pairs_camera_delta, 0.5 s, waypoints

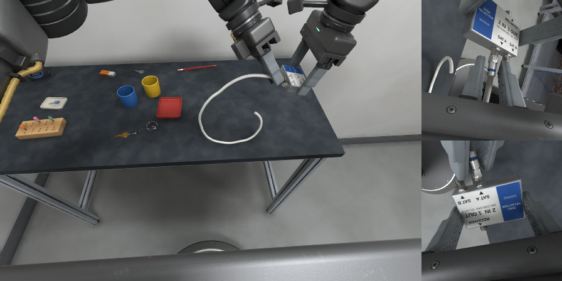R 201 -145 462, -21 57 79, -5 -82 57, 74. L 144 -142 451, 57 71 41, 17 39 -90, 18. Camera 1343, 0 -57 -82

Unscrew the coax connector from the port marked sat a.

R: position x=+0 y=+0 z=+0 rotation rx=+0.0 ry=+0.0 rz=+0.0 grip=-10 | L: position x=+0 y=+0 z=+0 rotation rx=+66.6 ry=+5.5 rz=+15.4
